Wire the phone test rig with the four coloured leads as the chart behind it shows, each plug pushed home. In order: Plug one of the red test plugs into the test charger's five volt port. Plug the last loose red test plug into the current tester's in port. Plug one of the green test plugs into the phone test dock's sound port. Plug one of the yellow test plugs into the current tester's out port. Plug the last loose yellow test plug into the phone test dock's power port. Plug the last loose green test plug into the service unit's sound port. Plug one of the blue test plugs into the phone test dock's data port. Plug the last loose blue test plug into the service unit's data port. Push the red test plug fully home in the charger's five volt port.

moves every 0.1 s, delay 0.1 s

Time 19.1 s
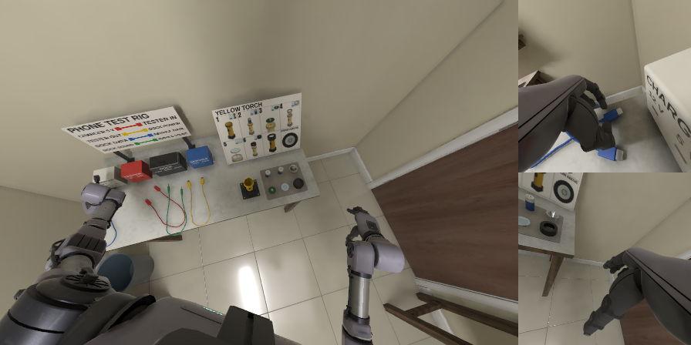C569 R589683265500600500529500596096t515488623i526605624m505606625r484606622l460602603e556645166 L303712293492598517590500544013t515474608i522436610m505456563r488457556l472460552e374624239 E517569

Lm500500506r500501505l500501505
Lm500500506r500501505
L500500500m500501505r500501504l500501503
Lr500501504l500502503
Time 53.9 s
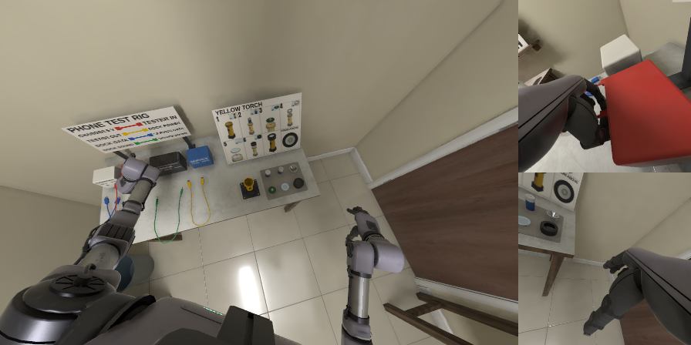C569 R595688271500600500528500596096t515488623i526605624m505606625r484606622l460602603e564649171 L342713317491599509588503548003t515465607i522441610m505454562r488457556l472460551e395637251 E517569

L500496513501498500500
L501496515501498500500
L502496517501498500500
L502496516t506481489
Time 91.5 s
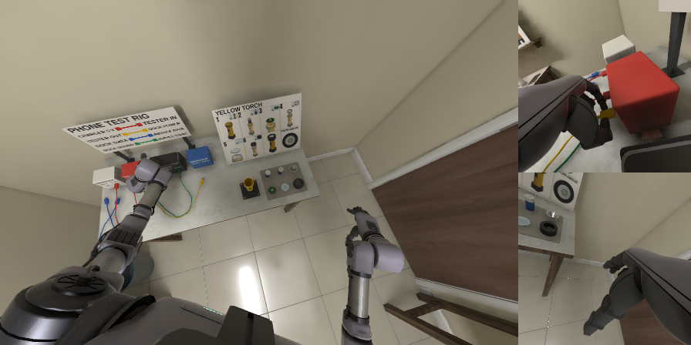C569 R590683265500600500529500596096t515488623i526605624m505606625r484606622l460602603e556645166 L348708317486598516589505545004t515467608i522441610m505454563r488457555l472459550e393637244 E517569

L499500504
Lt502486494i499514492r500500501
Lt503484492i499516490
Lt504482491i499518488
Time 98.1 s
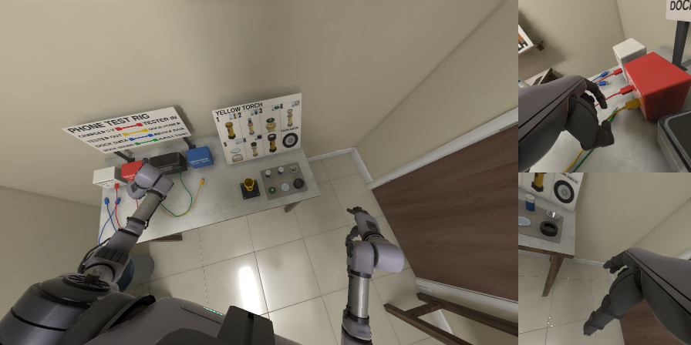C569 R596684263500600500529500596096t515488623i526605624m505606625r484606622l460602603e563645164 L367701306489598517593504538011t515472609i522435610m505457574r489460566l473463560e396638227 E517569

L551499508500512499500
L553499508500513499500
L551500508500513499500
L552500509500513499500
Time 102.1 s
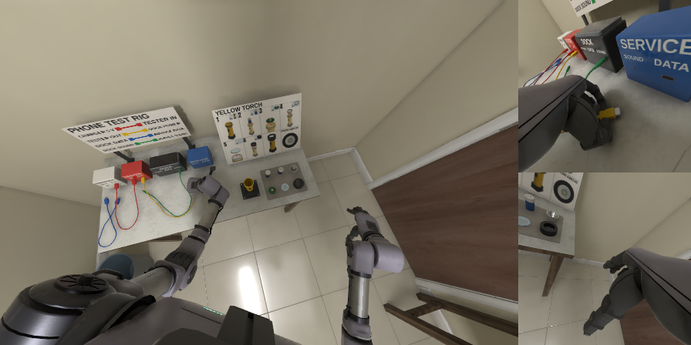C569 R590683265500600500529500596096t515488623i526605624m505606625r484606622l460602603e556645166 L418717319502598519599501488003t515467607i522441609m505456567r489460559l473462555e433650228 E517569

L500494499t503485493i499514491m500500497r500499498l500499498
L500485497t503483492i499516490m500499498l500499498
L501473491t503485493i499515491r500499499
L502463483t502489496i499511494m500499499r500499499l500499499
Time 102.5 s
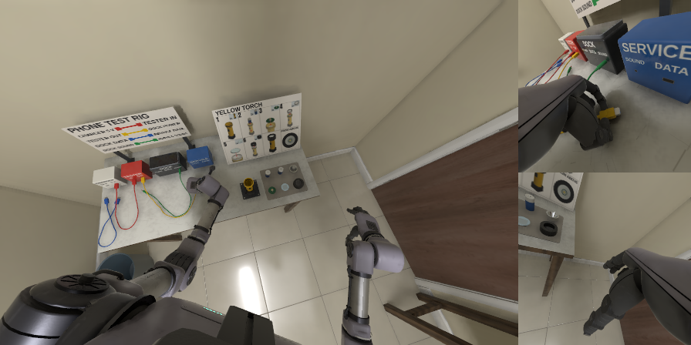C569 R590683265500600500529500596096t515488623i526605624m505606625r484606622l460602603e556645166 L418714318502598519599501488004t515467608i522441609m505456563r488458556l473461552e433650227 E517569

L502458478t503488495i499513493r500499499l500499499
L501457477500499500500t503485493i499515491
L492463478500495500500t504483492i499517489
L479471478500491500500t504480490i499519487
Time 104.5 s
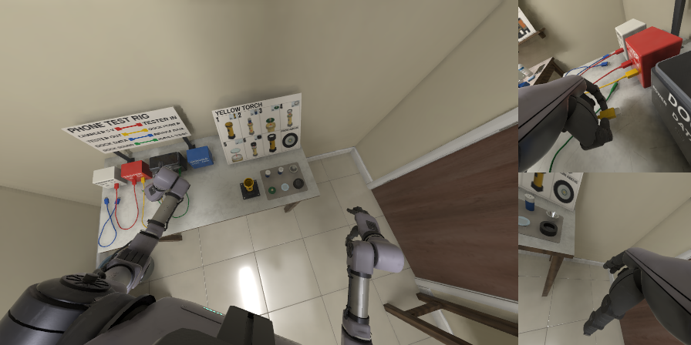C569 R590683265500600500529500596096t515488623i526605624m505606625r484606622l460602603e556645166 L373707308492598518590499544004t515467608i522441610m505455562r488457555l472460551e400643231 E517569

hold
Lt504483491i499517488
Lt503488495i499513492m500499499r500499499l500499499
Lt503491496i499510494
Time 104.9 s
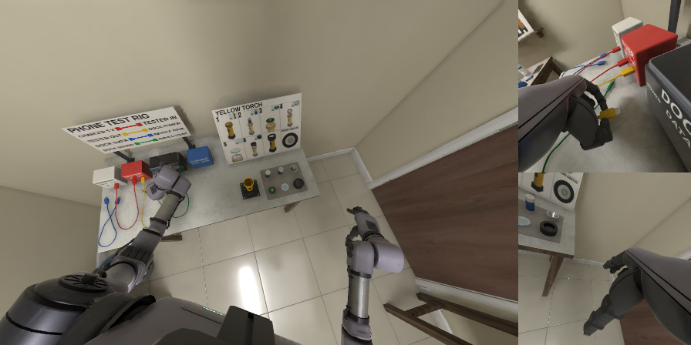C569 R590683265500600500529500596096t515488623i526605624m505606625r484606622l460602603e556645166 L373709309492598518590499544004t515467608i522441610m505455562r488457555l472460551e401643232 E517569

Lr500499500
Lm500500501r500500501l500500501
hold
hold
L498500508499500500500
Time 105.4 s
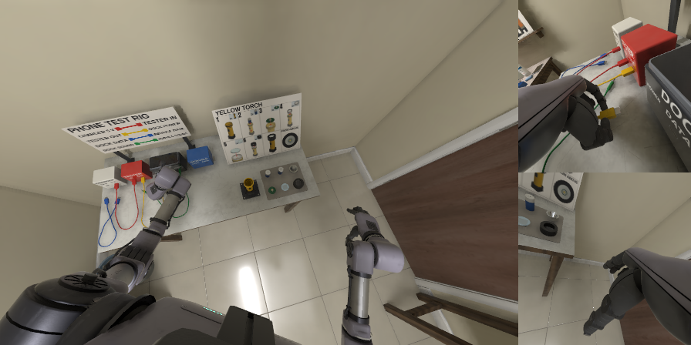C569 R590683265500600500529500596096t515488623i526605624m505606625r484606622l460602603e556645166 L373709309492598518590499544005t515468608i522441610m505454562r488456555l472459550e401643232 E517569

L495500517
L494498523499500500500
L494498522499501500500
L496499517
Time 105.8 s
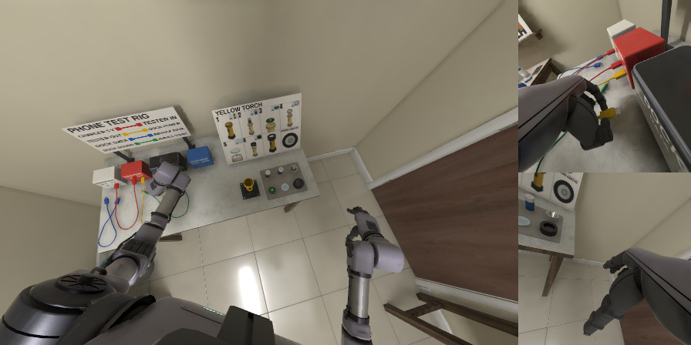C569 R590683265500600500529500596096t515488623i526605624m505606625r484606622l460602603e556645166 L371708316492598516590500543005t515468608i522441610m505454563r488456555l472459551e403642240 E517569

L497500512
L498500506
L499500502500500501500
hold
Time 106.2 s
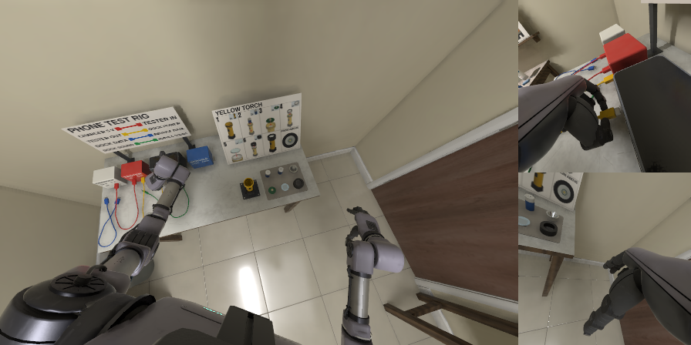C569 R590683265500600500529500596096t515488623i526605624m505606625r484606622l460602603e556645166 L370708320492598516590500543005t515468608i522441610m505454563r488456555l472459551e403642244 E517569

hold
hold
L500500503
L500500506
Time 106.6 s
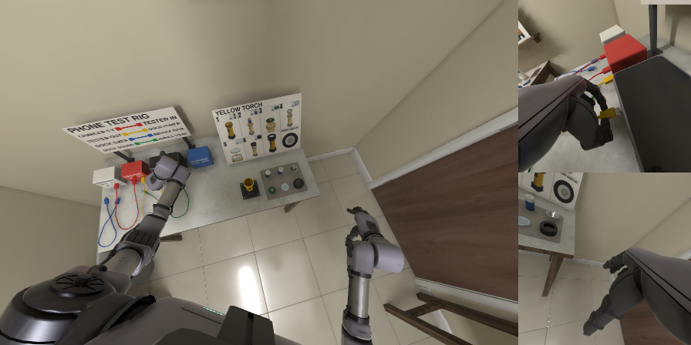C569 R590683265500600500529500596096t515488623i526605624m505606625r484606622l460602603e556645166 L370708320491598516590501543005t515468608i522441610m505454563r488456555l472459551e404642244 E517569

L499499507
L499499506
L498500504
L499500504
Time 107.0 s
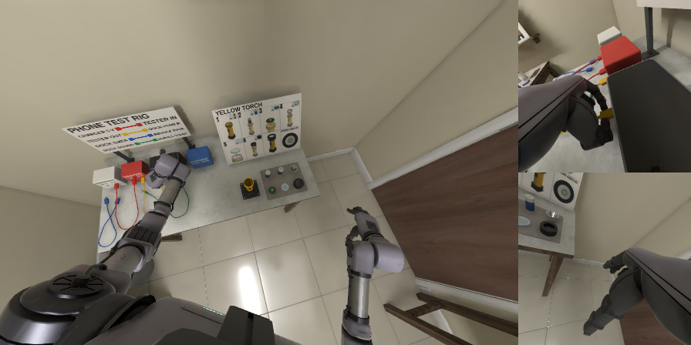C569 R590683265500600500529500596096t515488623i526605624m505606625r484606622l460602603e556645166 L370708323491598516590501543005t515468608i522441610m505454563r488456555l472459551e405642247 E517569

hold
Lt502488495i499513492m500501500r500501500
Lt503486493i499515490
Lt504484492i499517488
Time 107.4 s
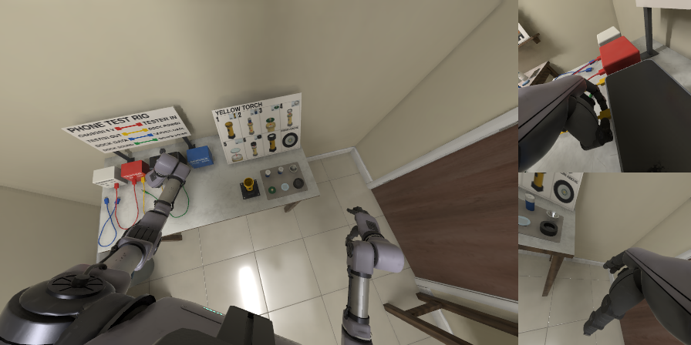C568 R597687267500600500530500595096t515488623i526605624m505606625r484606622l460602603e563649168 L377712326491598516590501543004t515467608i522441610m505455563r488457556l472459551e412645250 E517569

L500499503t504480490i499519486
L500499505500499500500t504478488i498521484
L500498508500498500500
L500497511
L500497512500499500500
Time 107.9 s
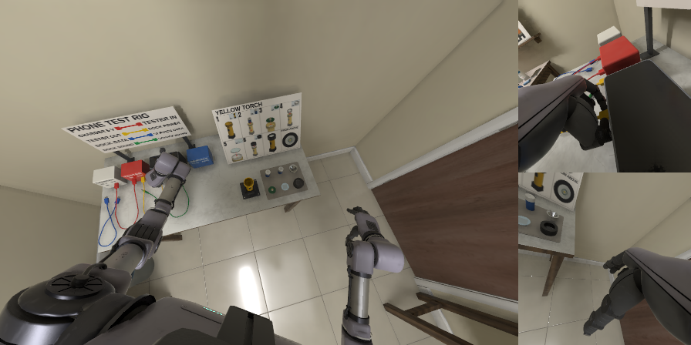C569 R595688271500600500528500596096t515488623i526605624m505606625r484606622l460602603e564649171 L374712326491598515589501546004t514467608i522441610m505455563r488457555l472459551e412645252 E517569

L501497513501498500500
L502497514501498500500
L503496513
L503497511
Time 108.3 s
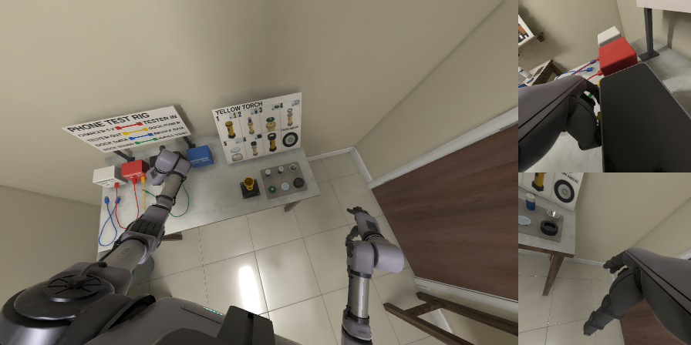C569 R595688270500600500528500596096t515488623i526605624m505606625r484606622l460602603e564649172 L374712329490598514588502548003t511466607i522441610m505455563r488457555l472459551e413644256 E517569

L501497510t509480489
L500497510501502499500
hold
L500497510
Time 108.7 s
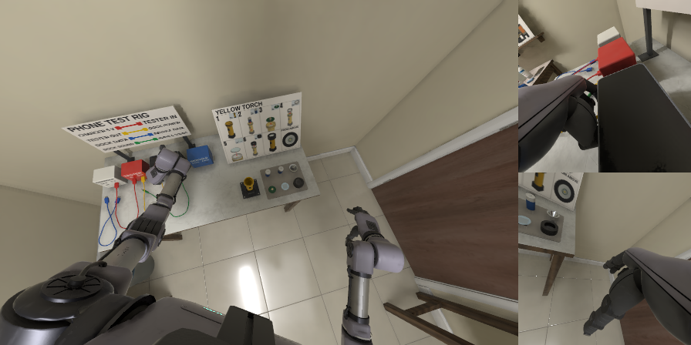C569 R596688270500600500528500596096t515488623i526605624m505606625r484606622l460602603e564649172 L374712329491599514588501548003t511466607i522440610m505455563r488457555l472459551e413644257 E517569

hold
hold
L501497506
L501498503501502500500
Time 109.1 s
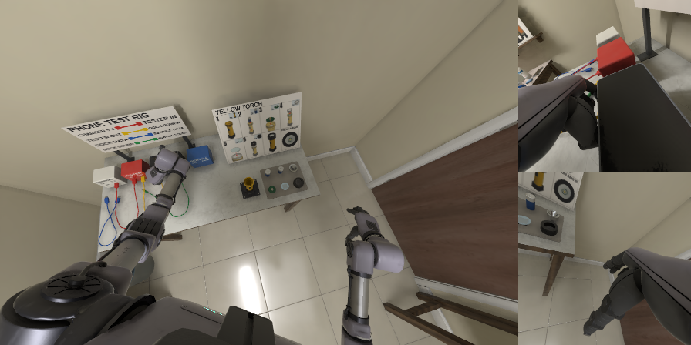C569 R595688270500600500528500596096t515488623i526605624m505606625r484606622l460602603e564649172 L374712329491599514588501548003t511466607i522440610m505455563r488457555l472459551e413644257 E517569

L501499500501503500500t510480489i499523483
L501500498
L501500498500502500500
L501500499500501500500t508481489i499521484
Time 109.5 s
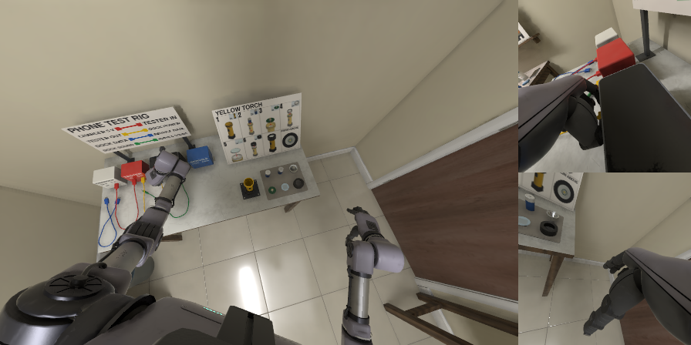C569 R590683265500600500529500596096t515488623i526605624m505606625r484606622l460602603e556645166 L369708325492598516590501544003t514466608i522441610m505455563r488457555l472459551e406641250 E517569

Lt507485492i499518487
Lt507482490i498520485
Lt506485493i499516489
L500500501t501495498i499506497
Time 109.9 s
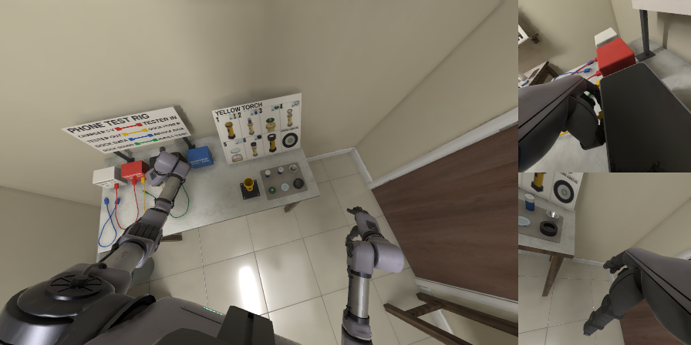C569 R590683265500600500529500596096t515488623i526605624m505606625r484606622l460602603e556645166 L369708325492598516590501543004t514467608i522441610m505455563r488457555l472459551e406641249 E517569

Lt499500500i500500501
Lt500501500i500499500
Lt500501500i500499500
Lt501501500i500499499
L500501500t500503500i500497500
Lt500505500i500496500
Lt500504500m500500501
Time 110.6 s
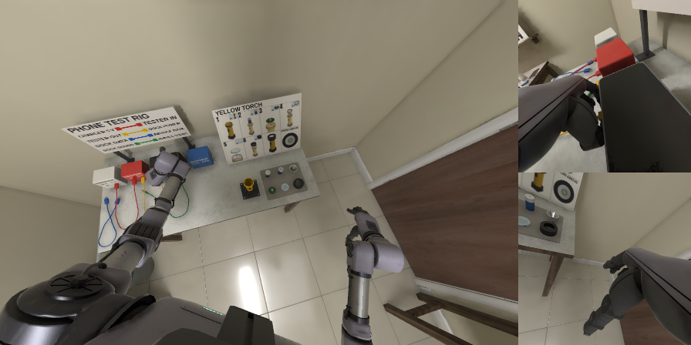C569 R590683265500600500529500596096t515488623i526605624m505606625r484606622l460602603e556645166 L369708325492598516590501543008t514470608i522437610m505455563r488457555l472459551e406641250 E517569

Lt501501500m500501505r500502505l500502504
Li500500499m500502507r500503506l501503505
Lt501499500m500502508r500503507l500501504
Lm500500506r500501506l500501504
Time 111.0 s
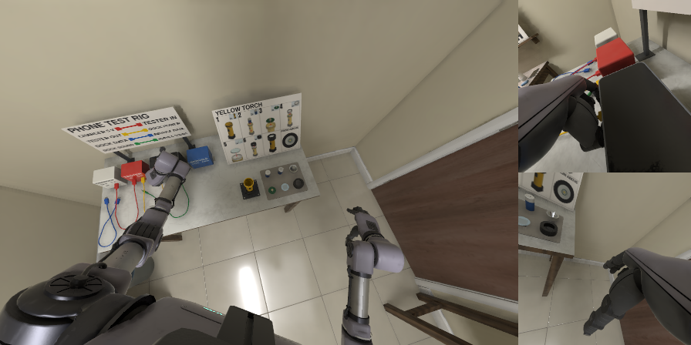C569 R590683265500600500529500596096t515488623i526605624m505606625r484606622l460602603e556645166 L369708325492598516590501543010t515472608i522435609m505457569r489460561l473462555e406641250 E517569

Lm500499504l500501504
hold
Lm500500502
L500498499m500500501r500500501
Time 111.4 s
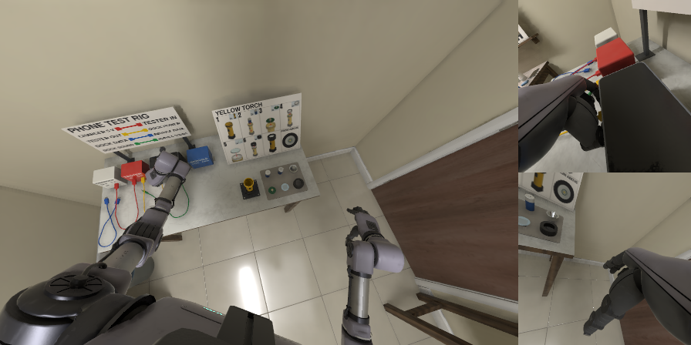C569 R590683265500600500529500596096t515488623i526605624m505606625r484606622l460602603e556645166 L369708325492598516590501543010t515471608i522435609m505456574r489460565l473463559e406641250 E517569

L501492496
L502486491
L504485482
L506488475
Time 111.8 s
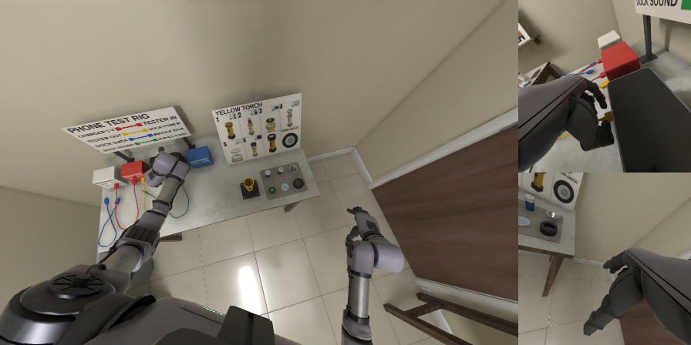C569 R590683265500600500529500596096t515488623i526605624m505606625r484606622l460602603e556645166 L370704323492598516590501543010t515471608i522435609m505457574r489460566l473463559e404641247 E517569

L506492475
L505495481
L503497490
hold
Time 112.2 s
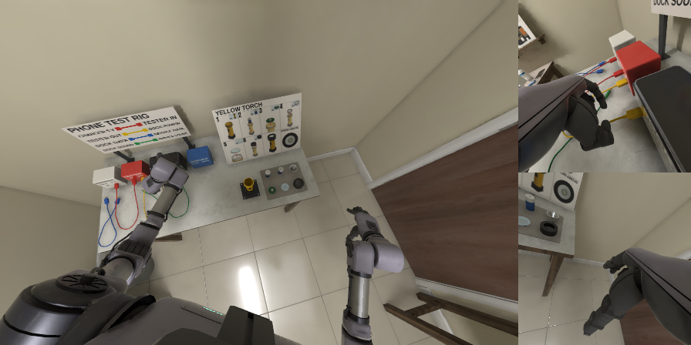C569 R590683265500600500529500596096t515488623i526605624m505606625r484606622l460602603e556645166 L372701313491598516590501543010t515471608i522435609m505457574r489460566l473463559e399642236 E517569

hold
hold
hold
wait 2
L497500496500496500500t501497500i500503500
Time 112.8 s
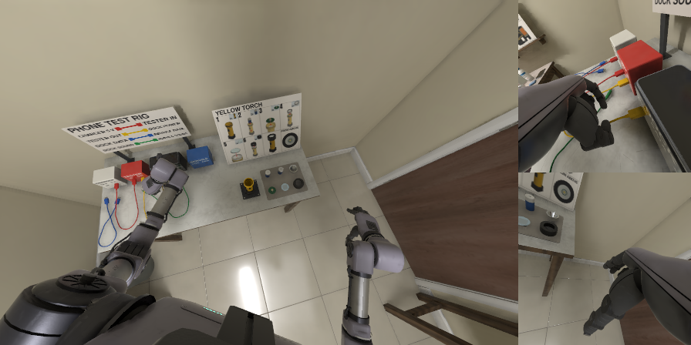C569 R590683265500600500529500596096t515488623i526605624m505606625r484606622l460602603e556645166 L372701313492598516590501543010t515471608i522435609m505457574r489460566l473463559e399642236 E517569

L495500491500492500500t501496499i500504499m500500499r500500499
L492499487500488501500t500499500i500501500m500500501r500499500
L490498484500485501500t500500499i500501500m500500501
L489498483499484501500t501494497i500507497m500500498r500500498l500500499
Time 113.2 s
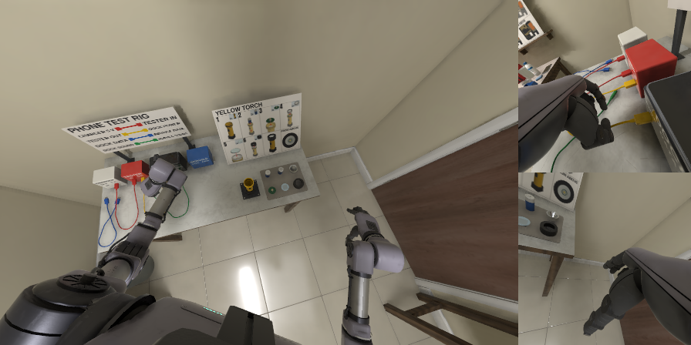C569 R590684265500600500529500596096t515488623i526605624m505606625r484606622l460602603e556645166 L370701310490598515585501552006t516469608i522438609m505457574r489460566l473463559e397641235 E517569

L489499482499484501500t500501500i500501500m500500499r500501500l500500501
L490500482500483501500t500498500i500502500l500500501
L490502483500484500500t499503502i500496502m500500501r500500501l500500501
L491514488499487500500
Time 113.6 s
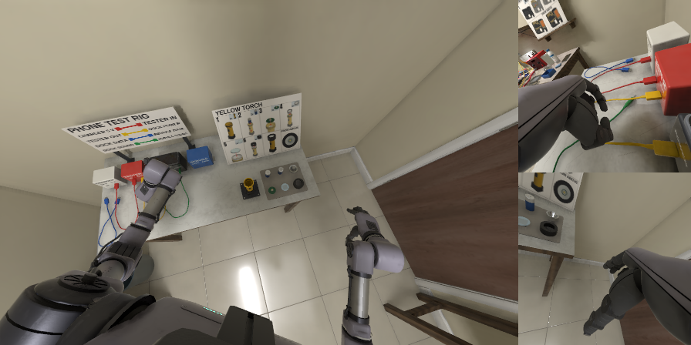C569 R590683265500600500529500596096t515488623i526605624m505606625r484606622l460602603e556645166 L366700302485598512570502571004t516468607i522441608m505457573r489460565l473463560e393639235 E517569

L493526492499491500500t500501501
L498529496500495500500
L500523499
L500512501
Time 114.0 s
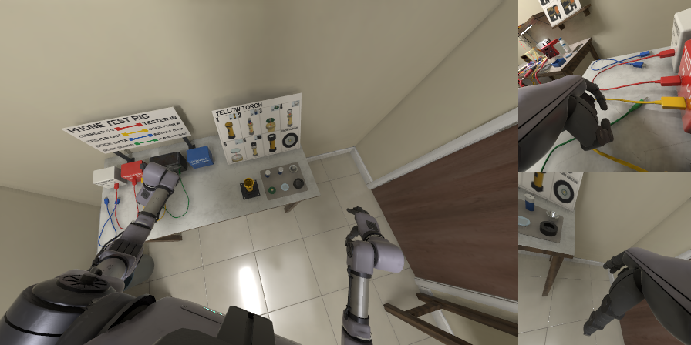C569 R590683265500600500529500596096t515488623i526605624m505606625r484606622l460602603e556645166 L363709298484598509559502580006t516469608i522439609m505456574r489460566l473463560e395640237 E517569

hold
hold
hold
hold
hold
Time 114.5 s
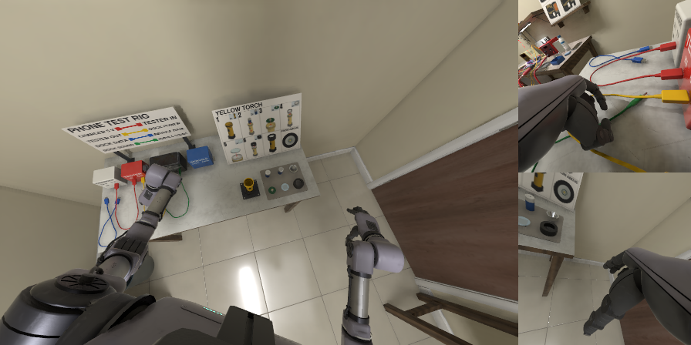C569 R590683265500600500529500596096t515488623i526605624m505606625r484606622l460602603e556645166 L363712299483598510559502580006t516468608i522439609m505456574r489460566l473463560e397640238 E517569

hold
L500508499500498500500
L500515499500497500500
L500515500500497500500
L500509500
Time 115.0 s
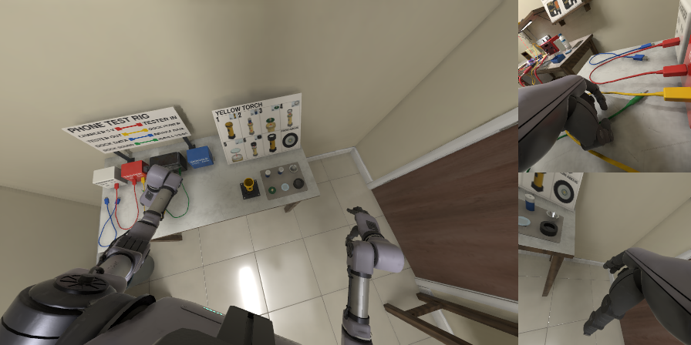C569 R596684263500600500529500596096t515488623i526605624m505606625r484606622l460602603e563645164 L369716295483598509557502582006t516468608i522439609m505456574r489460566l473463560e405641237 E517569

L500504500
hold
Lt500501501
Lt500499501i500501500
Lt500496501i500505500
hold
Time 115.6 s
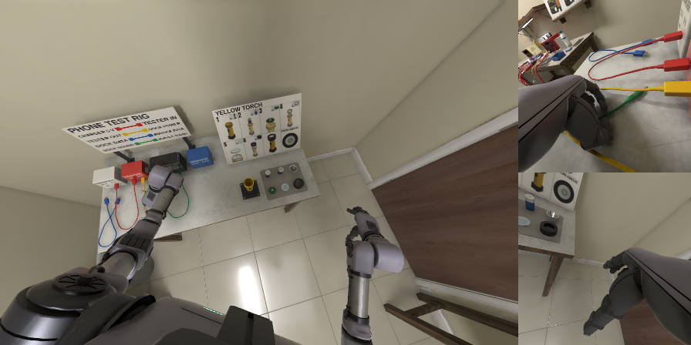C569 R590684265500600500529500596096t515488623i526605624m505606625r484606622l460602603e556645166 L363717299483598509556502583005t516467607i522439609m505456574r489460566l473463560e400641241 E517569

Li500505500
L499502498t500498501i500505500
Lt500498501i500505500
Li500505500
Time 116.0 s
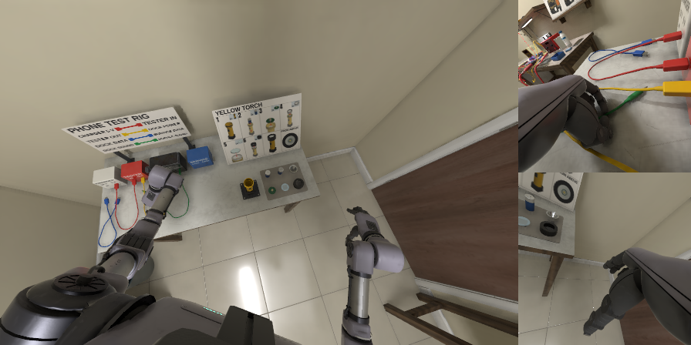C569 R590684265500600500529500596096t515488623i526605624m505606625r484606622l460602603e556645166 L363717299483598509556502583000t516464608i522445609m505456574r489460566l473463560e400641241 E517569

Lt500497501i500505500
Li500505499
Lt500496501i500505499
Lt499500500i500501499
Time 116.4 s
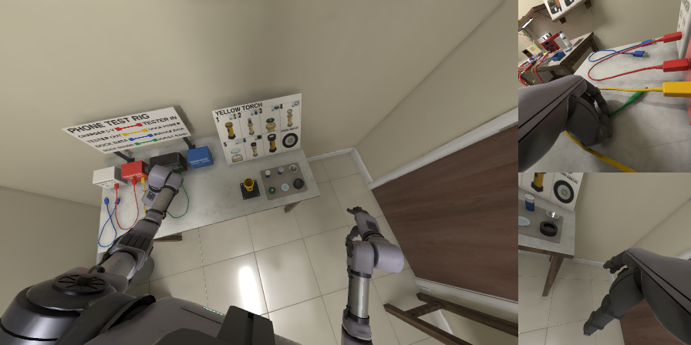C569 R590684265500600500529500596096t515488623i526605624m505606625r484606622l460602603e556645166 L363717299483598509556502583000t516463608i521449610m505456574r489460566l473463560e400641241 E517569

Lt500496498i500505497m500500499r500500499l500500499
Lt501492496i500508494m500500497r500500497l500500497
Lt501489495i499510493
Lm500500497r500500497l500500497
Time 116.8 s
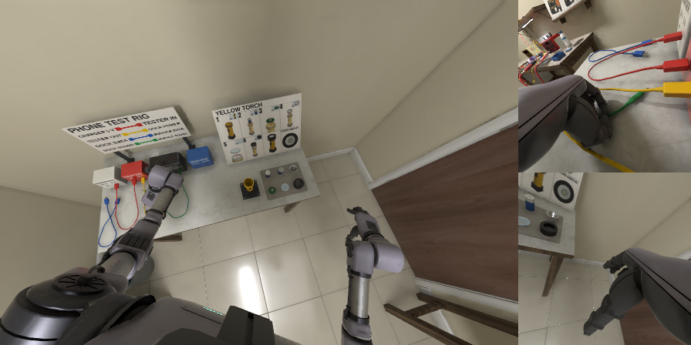C569 R590684265500600500529500596096t515488623i526605624m505606625r484606622l460602603e556645166 L362717299483598509556502583000t516463608i521450610m505456573r489460565l473463559e400641241 E517569

Lm500500497r500500497l500500498
Lt501490496m500500497l500500498
Lm500500497r500500497l500500498
Lm500500497r500499497l500500498
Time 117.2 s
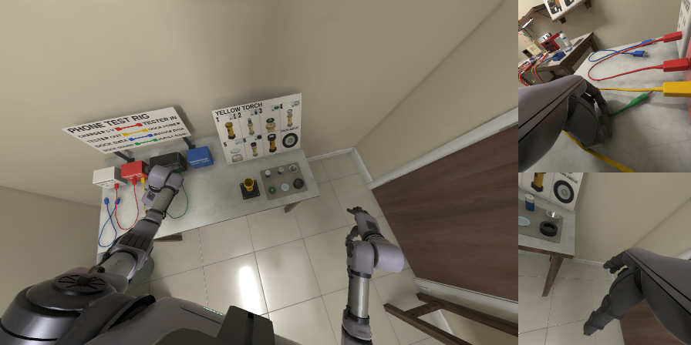C569 R590683265500600500529500596096t515488623i526605624m505606625r484606622l460602603e556645166 L363717299483598509556502583000t516463608i521450609m505456569r489460561l473463555e400641241 E517569

L501502498m500500497l500499498
L503501495499502500500m500500497r500499498l500499498
L507499491499505500500m500500497r500499498l500499498
L509499489500506500500m500499498
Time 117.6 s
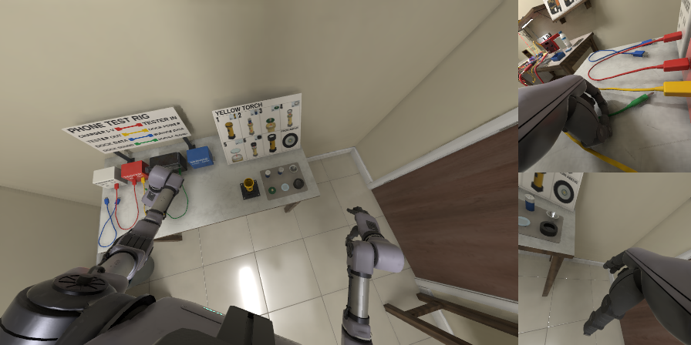C569 R589684265500600500529500596096t515488623i526605624m505606625r484606622l460602603e556645166 L363717298483598509557503582000t516462608i521450609m505456565r488459558l473462553e400641240 E517569

L510500489500507500500r500499499l500499499
L509500490500507500500t500493497i499507495m500499499r500499499
L509500490500506500500t500496498i500505497l500499499
L509500490500506500500
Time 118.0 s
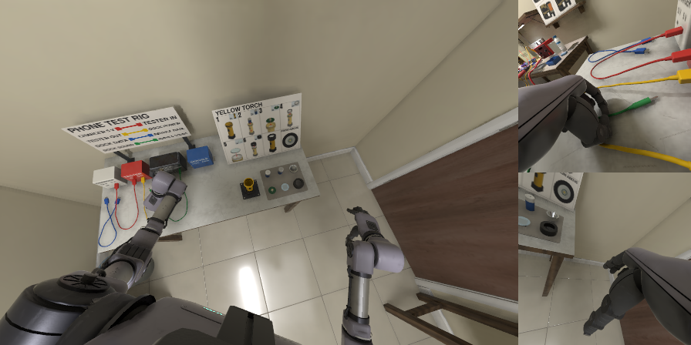C569 R590683265500600500529500596096t515488623i526605624m505606625r484606622l460602603e556645166 L367717294484598510565503576000t516462608i521450610m505455563r488458556l472461551e400642233 E517569

L510500490500507500500m500500501r500500501l500499500
L510500490500507500500
L509500490500506500500
L508500490500506500500
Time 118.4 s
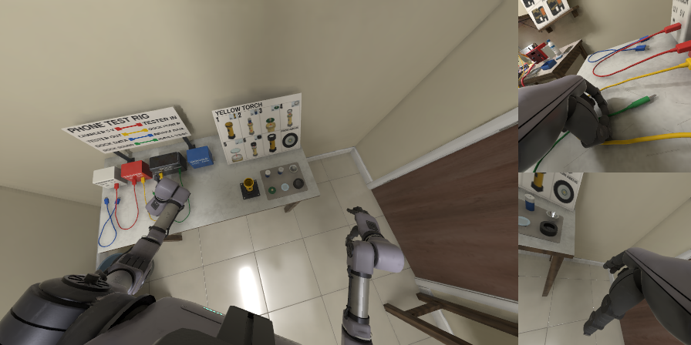C569 R590683265500600500529500596096t515488623i526605624m505606625r484606622l460602603e556645166 L371717290485598512572503569000t516463608i521450610m505455563r488457556l472460551e400643225 E517569

L508500491500506500500
hold
L502500498
hold
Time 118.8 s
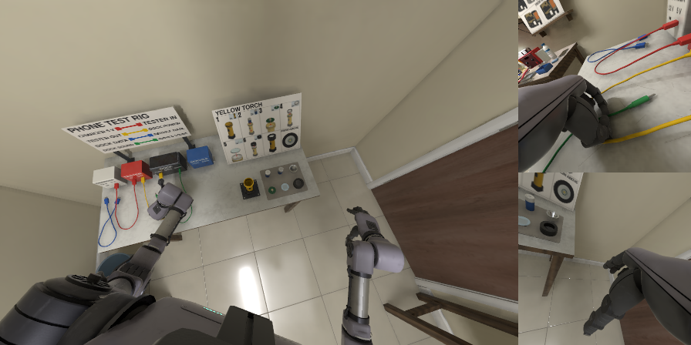C569 R590683265500600500529500596096t515488623i526605624m505606625r484606622l460602603e556645166 L374717286486598513577503564000t516463608i521450610m505455564r488457557l472460551e401644220 E517569

hold
L500501500
hold
hold
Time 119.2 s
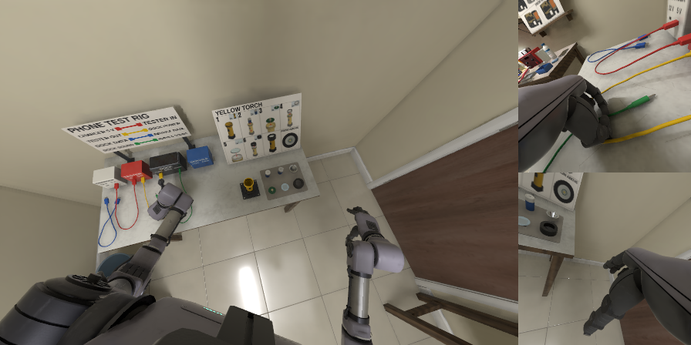C569 R590683265500600500529500596096t515488623i526605624m505606625r484606622l460602603e556645166 L374717286486598513577503564000t516463608i521450610m505455564r488457557l472460551e401644220 E517569

hold
hold
Lt500498499i500501498m500501502r500501502l500501502
Lt500502500i501494499m500500506r500502506l501502505
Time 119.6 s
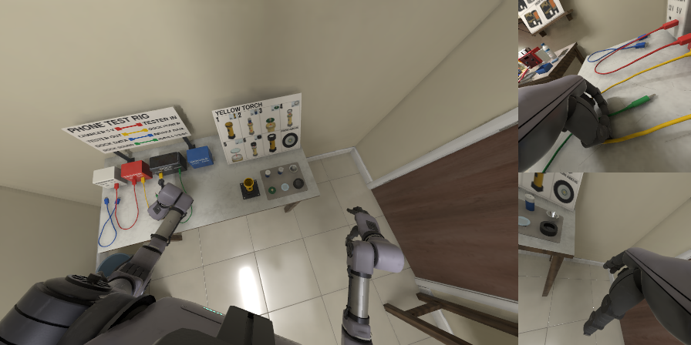C569 R590683265500600500529500596096t515488623i526605624m505606625r484606622l460602603e556645166 L374717286486598513577503564000t516463608i521450610m505455564r488457557l472460551e401644220 E517569

Lt499505500i501490499m500499507r500502508l500501506
Lt499506500i501489500m500500506r500502507l500501505
Li501494501m500501505l500501504
Lt500502500m500501504r500500502
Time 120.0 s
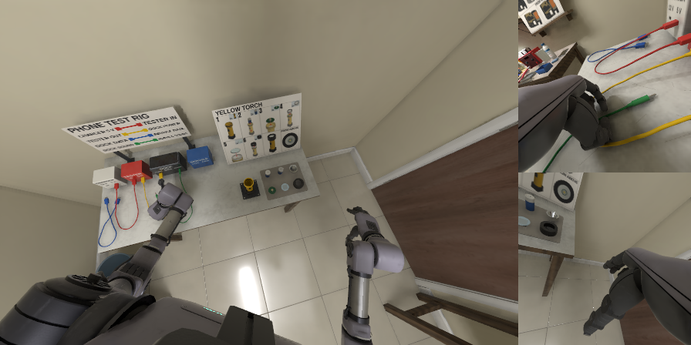C569 R590683265500600500529500596096t515488623i526605624m505606625r484606622l460602603e556645166 L374717286486598513577503564005t515467608i522439609m505455571r489460565l473462558e401644220 E517569

hold
Lm500500501
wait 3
L500499501
L498492504
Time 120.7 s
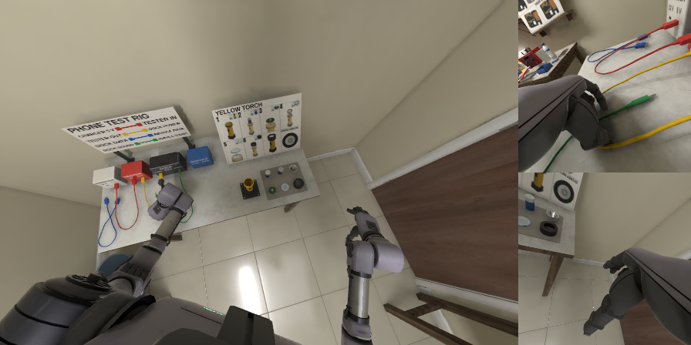C569 R590683265500600500529500596096t515488623i526605624m505606625r484606622l460602603e556645166 L374717286486598513577503564006t515469608i522439610m505456574r489460566l473462559e401644220 E517569

L494485508
L488487516500499500500
L484493524500498500500
L484497526500498500500
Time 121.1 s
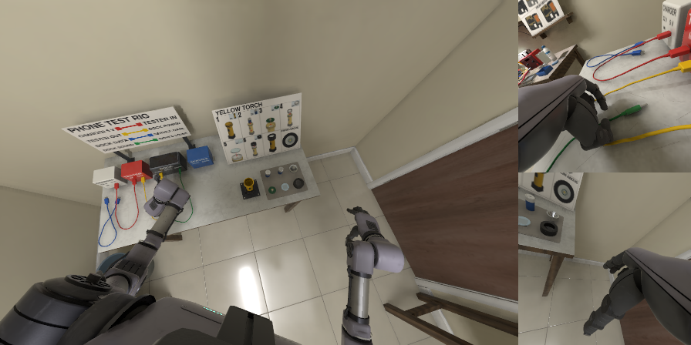C569 R596684263500600500529500596096t515488623i526605624m505606625r484606622l460602603e563645164 L377713288486598513576503565006t515469608i522439610m505456574r489460566l473462559e405643219 E517569

L487499521500498500500
L492500511
L497500504
hold
